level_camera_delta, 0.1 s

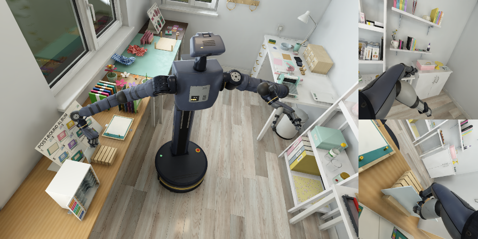R -501 1150 782, -15 90 -40, 98 8 -19, 0, tips 15 40 124, 24 54 126, 6 54 125, -10 41 64, -21 40 58. L 585 713 644, -5 58 -81, -96 20 21, 96, tips 15 12 123, 21 -106 124, 4 -106 125, -13 -107 122, -28 -104 102. Base. Camera 1263, 6 74 68, 100 -8 0

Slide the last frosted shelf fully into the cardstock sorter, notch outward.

R500483500500500500501t502514495i498491497m500494497r500500497l500500499 L500500500 B500500500
